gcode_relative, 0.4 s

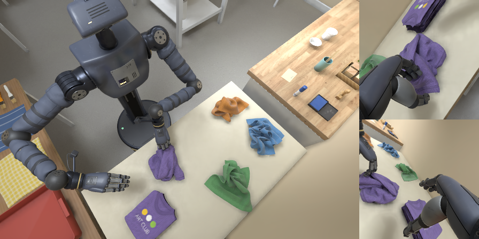R 478 -316 1022, 28 33 -90, 58 69 43, 96, tips 15 -12 123, 21 106 124, 4 106 125, -13 107 122, -28 104 102. L 422 -48 870, 0 0 -100, -91 42 0, 45, tips 15 -17 124, 21 -77 126, 4 -77 125, -12 -78 122, -27 -80 110. Base. Camera 684 -140 1839, -29 26 -92, 63 78 2

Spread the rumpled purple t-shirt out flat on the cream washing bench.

T2 G91 G1 X0.7 Y-1.9 Z-25.4 A0.0 B0.0 C0.0 S27.6
T2 M100 (thumb) 0.5 -6.1 -1.4
T2 M100 (index) 0.0 6.4 -1.0
T2 M100 (middle) 0.0 4.3 -0.5
T2 M100 (ring) 0.0 4.4 0.1
T2 M100 (little) 0.0 3.1 -0.2
